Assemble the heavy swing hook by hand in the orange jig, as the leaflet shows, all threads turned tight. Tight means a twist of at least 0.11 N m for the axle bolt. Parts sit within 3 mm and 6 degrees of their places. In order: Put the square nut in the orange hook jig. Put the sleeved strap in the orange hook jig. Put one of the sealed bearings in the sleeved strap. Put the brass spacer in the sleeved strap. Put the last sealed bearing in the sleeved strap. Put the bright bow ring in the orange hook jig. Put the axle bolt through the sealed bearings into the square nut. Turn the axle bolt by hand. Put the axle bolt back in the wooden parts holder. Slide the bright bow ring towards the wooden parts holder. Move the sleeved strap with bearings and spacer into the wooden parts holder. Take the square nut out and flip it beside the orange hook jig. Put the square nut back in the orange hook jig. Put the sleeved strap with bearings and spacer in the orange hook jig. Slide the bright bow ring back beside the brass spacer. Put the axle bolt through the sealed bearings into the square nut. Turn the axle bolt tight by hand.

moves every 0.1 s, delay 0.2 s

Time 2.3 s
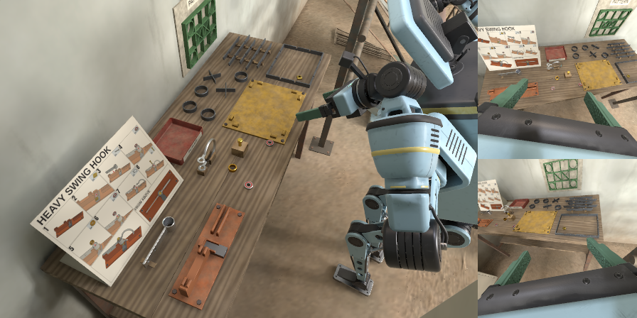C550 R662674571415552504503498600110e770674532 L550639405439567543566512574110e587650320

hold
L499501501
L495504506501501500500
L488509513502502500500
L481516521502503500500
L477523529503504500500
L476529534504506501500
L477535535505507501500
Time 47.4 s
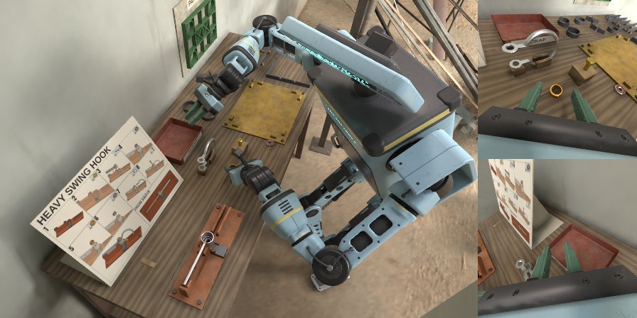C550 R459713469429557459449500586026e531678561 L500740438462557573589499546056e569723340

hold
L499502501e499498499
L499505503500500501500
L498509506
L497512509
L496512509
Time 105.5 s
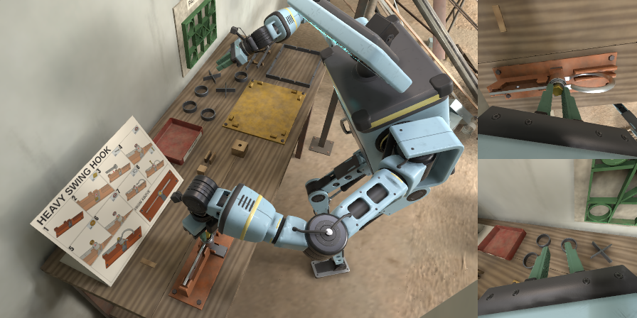C550 R483710548418557496495500600030e587672599 L482729363500600501574499568018e554683340

L500499500500552500500
L500500500501552500500
L500500500501552500500
L500500500500552500500
L500500500500551500500
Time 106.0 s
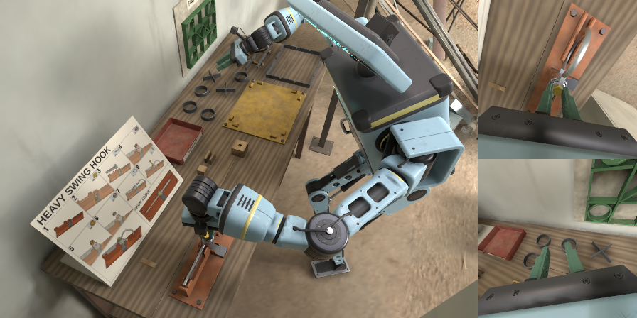C550 R483710548418557496495500600030e587672599 L482729363500600501597500475018e554682340

L500500500500552500500
L500500500500552500500
L500499500501552500500
L500499500501548500500
L500500500500530500500
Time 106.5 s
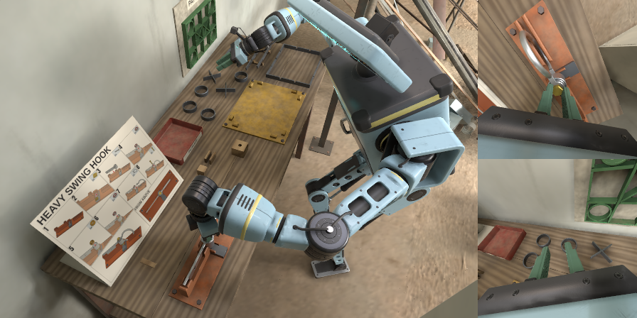C550 R483710548418557496495500600030e587672599 L482729363500600501532501405018e554681339

hold
L500500500
L500500500500500500500
hold
L500500500500501500510
L500500500500500500508
hold
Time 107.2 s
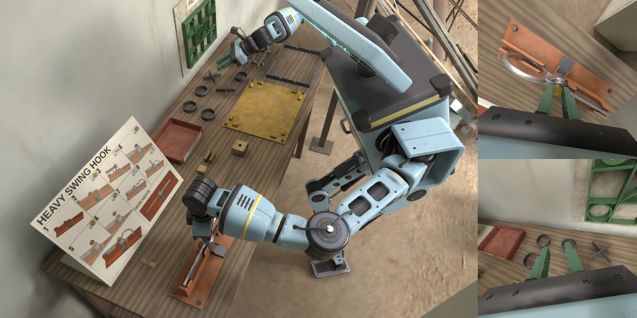C550 R483710548418557496495500600030e587672599 L482729363500600501496501400018e554680339

L500500500500500500500
L500500500500497500500
L500499500500478500500
L500498500499458500500
L500498500499449500500
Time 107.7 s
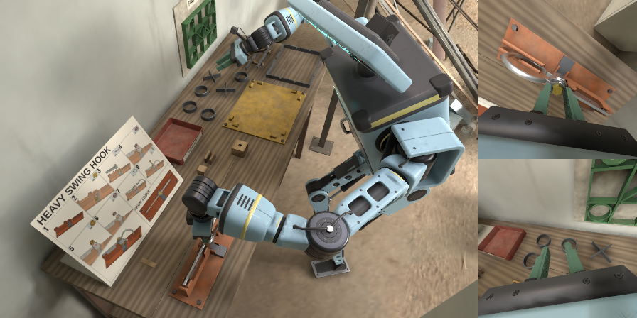C550 R483710548418557496495500600030e587672599 L482729363500600501498501400026e554680339

L500499500500448500500
L500500500500448500500
L500500500500447500500
L500500500499447500500
L500500500499448500500
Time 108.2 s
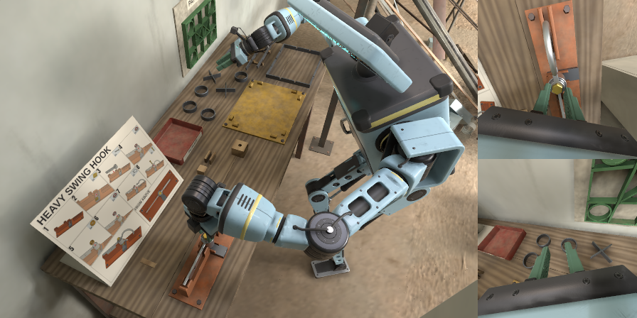C550 R483710548418557496495500600030e587672599 L482728363500600501578500437026e554681340

L500500500500447500500
L501501500500447500500
L500501500499447500500
L500500500499447500500
L500500500500447500500
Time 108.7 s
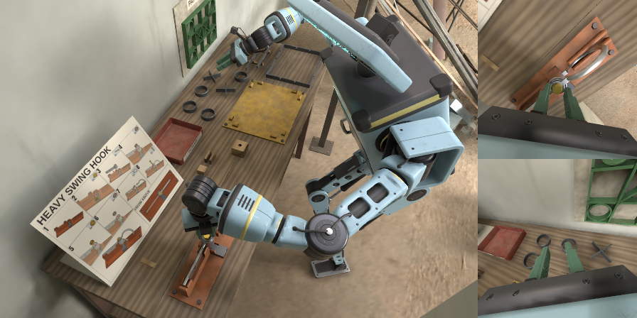C550 R483710548418557496495500600030e587672599 L482728363501600501595499532026e554683340

L500500500500448500500
L500500500499448500500
L500500500499448500500e500499500
L500500500499447500500
L500500500499447500500
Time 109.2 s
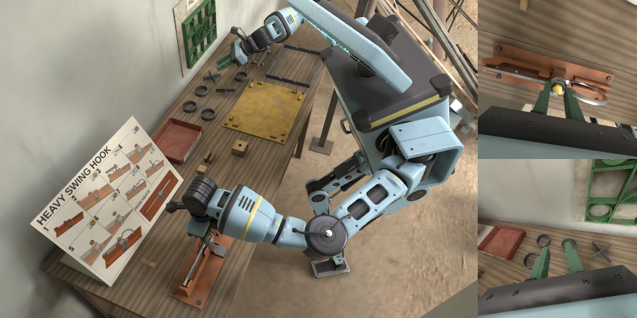C550 R483710548418557496495500600030e587672599 L482728363501600501524499597026e554685340

L500501501500448500500
L500500500500448500500
L500500500499448500500
L500501500499447500500
L500501500500448500500
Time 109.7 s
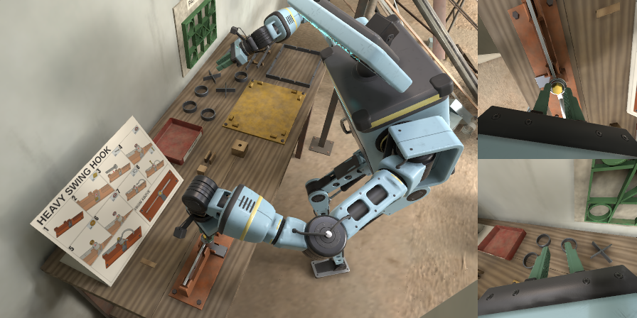C550 R483710548418557496495500600030e587672599 L482728363500600501430500572026e554685341

L500502500500448500500
L500502501499448500500
L500503501499451500500
L500501500500469500500
hold
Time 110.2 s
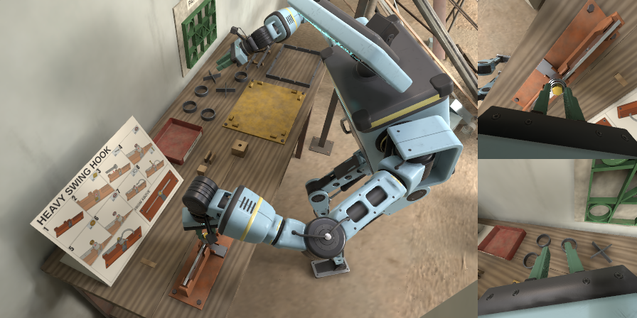C550 R483710548418557496495500600030e587672599 L482729363500600500402500480026e554688341

hold
hold
L500500500500500500474
hold
hold
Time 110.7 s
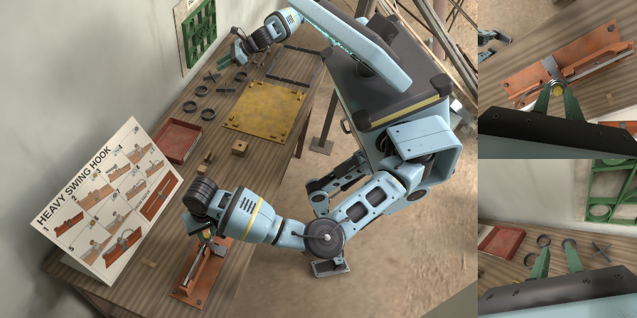C550 R483710548418557496495500600030e587672599 L482730363500600501411501454026e554689342

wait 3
L500498500
L500495500
L500490500
L500485500
L499481500
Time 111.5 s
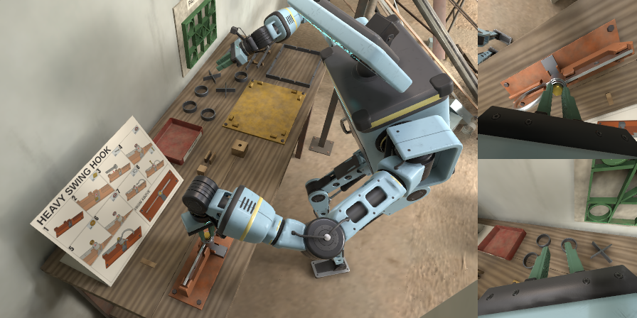C550 R483710548418557496495500600030e587672599 L482729363500600501411501454018e554688342

L500480500
L500480500e498485499
L500481500e499482498
L500483499e498484499
L500486499e499487499
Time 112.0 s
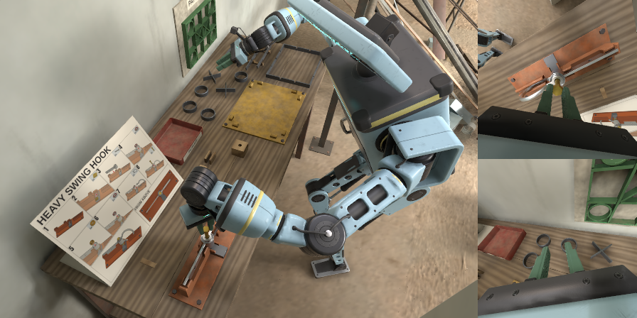C550 R483710548418557496495500600030e587672599 L482719363500600501411501454018e553683342

L500491500e498490500
L500494500e500491499
Le499496500
L500499500
hold
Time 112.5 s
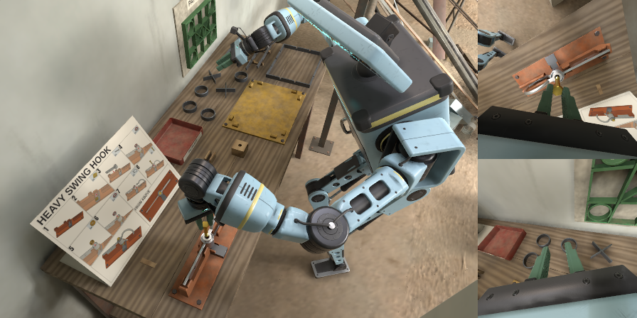C550 R483710548418557496495500600030e587672599 L482712363500600501411501454018e553676341

hold
L500502501
L500504501500500499500
L500507501
L500508501
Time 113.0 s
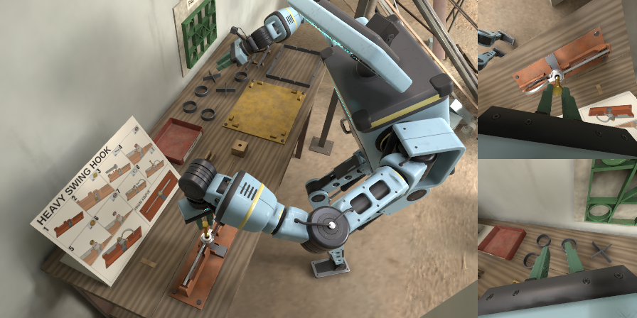C550 R483710548418557496495500600030e587672599 L482713363500600501411501454018e553676341

L500508500
L500508500
L501509500
L501510500
L500513500
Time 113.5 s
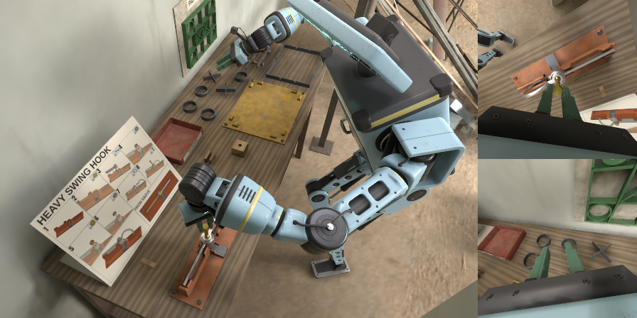C550 R483710548418557496495500600030e587672599 L482717364501600501411501454018e553678341

L500515500
L500514500
L500512500
L500510500
L500508500
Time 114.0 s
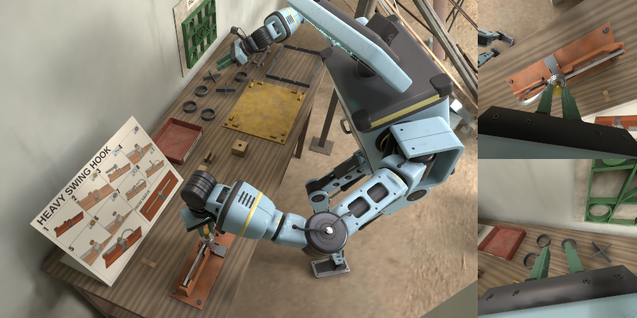C550 R483710548418557496495500600030e587672599 L482724364501600501411501454018e554682341

L500506500
L500505501
L500503501
L500501500
hold
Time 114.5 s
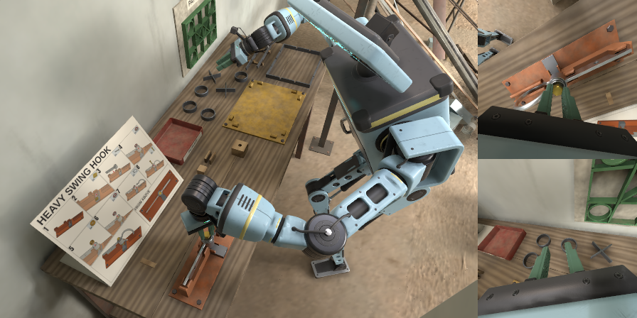C550 R483710548418557496495500600030e587672599 L482728364501600501411501454018e554684341

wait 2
L500500500500500499500
L499500501499500497500
L499500501498500496500
L499500501498500496500
L500500500
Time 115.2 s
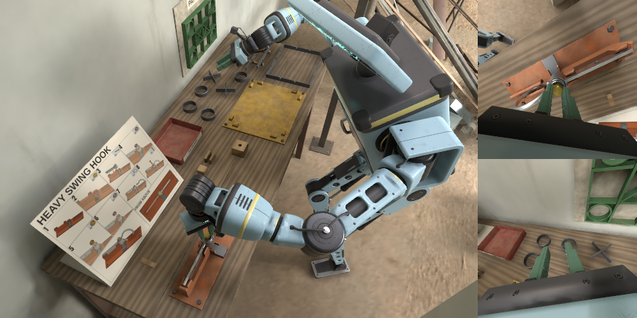C550 R483710548418557496495500600030e587672599 L482729364504600500411503454018e553684342

hold
L501499500501500502500
L501497500502500504500
L501496499502500504500
L501495499
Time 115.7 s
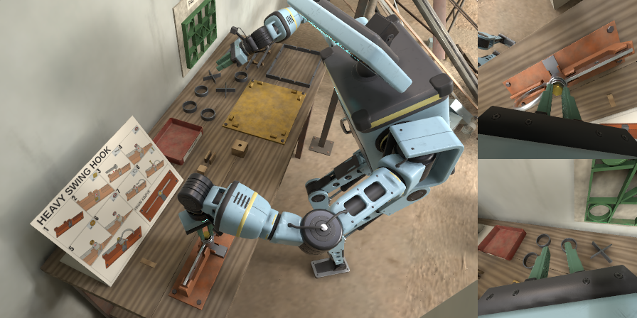C550 R483710548418557496495500600030e587672599 L482728364504600499411504454018e552683343

L500495500501500501500
L500495501
hold
L500499500
L500502500
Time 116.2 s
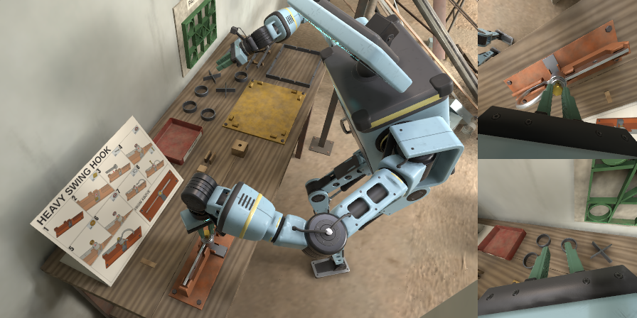C550 R483710548418557496495500600030e587672599 L482726364501600501411501454018e554683341

L500504500
L500504500
L500504500
L500504500
L500503500
